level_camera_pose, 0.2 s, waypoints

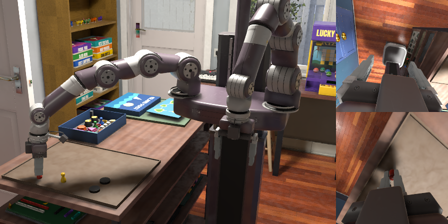R -469 698 1265, -9 100 -3, -37 0 93, 13. L 210 524 1052, 0 100 0, -92 0 39, 94. Base. Camera 738, 1 34 94, 100 -2 0
R383674566491600497463500593013 L553631513500600500408500539094 B500500500

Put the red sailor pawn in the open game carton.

R383674566491599497463500593000
